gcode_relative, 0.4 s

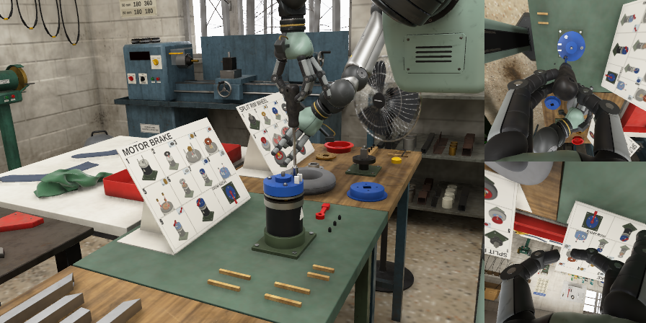R 503 -258 202, 76 -3 -65, -21 93 -29, 15, tips 0 -17 129, 23 103 129, 0 15 131, -23 102 130. L 377 -43 380, -2 2 -100, 100 -4 -2, 19, tips 0 18 145, 23 -18 146, 0 -18 146, -23 -78 145. Base. Camera -50 987 543, 47 -84 -28, -88 -48 -5

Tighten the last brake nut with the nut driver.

T1 G91 G1 X0.0 Y0.0 Z0.0 A0.0 B0.0 C0.0 S14.4
T2 G91 G1 X-4.1 Y0.4 Z-0.1 A0.0 B-0.3 C-23.2 S4.1
